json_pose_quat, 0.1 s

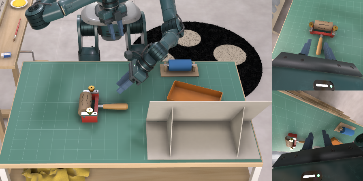R 339 0 177, 23 17 -96, -49 87 4, 32. L 618 -12 134, 8 -69 -72, -98 7 -18, 42. Base. Camera 1904 -114 1344, -72 9 -69, 11 99 2
{"right": {"position": [0.339, 0.000, 0.177], "rotation": [0.132, -0.248, 0.958, 0.053], "gripper": 0.032}, "left": {"position": [0.618, -0.012, 0.134], "rotation": [0.211, 0.606, -0.702, 0.310], "gripper": 0.042}, "base": [0.000, 0.000, 0.000]}

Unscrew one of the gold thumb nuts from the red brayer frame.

{"right": {"position": [0.339, 0.000, 0.168]}, "left": {"position": [0.618, -0.012, 0.125]}}
